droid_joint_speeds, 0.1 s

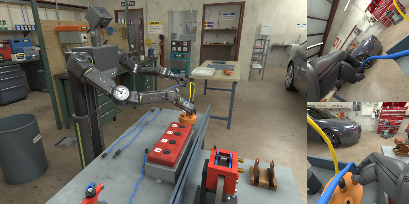R joints 52 -1 -54 52 31 -38 63, 665 101 151, 6 62 -78, 99 -10 0, 4, tips 15 28 104, 13 51 105, 6 38 53, -9 36 47, -18 35 42. L joints -14 58 8 108 10 -38 46, 518 489 218, 46 24 -86, -85 -18 -50, 11, tips 13 -27 104, 20 -50 106, 5 -51 105, -9 -36 47, -18 -35 43. Torso joints 826. Base. Camera 894 -1053 647, -37 86 -35, 92 39 -2

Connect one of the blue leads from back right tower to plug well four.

[0.01, -0.02, 0.00, -0.07, 0.01, 0.04, -0.03, 1.00, 0.000, 0.000, 0.000, -0.004, 0.000, -0.010, 0.000, 0.000, 0.000, 0.000, 0.000, 0.000, 0.000, 0.000, 0.000, -0.01, 0.00, 0.01, 0.01, 0.00, 0.00, 0.00, 1.00, 0.000, 0.000, 0.000, 0.000, 0.000, 0.000, 0.000, 0.000, 0.000, 0.000, 0.000, 0.000, 0.000, 0.000, 0.000, 0.000, 0.000, 0.000, 0.00]
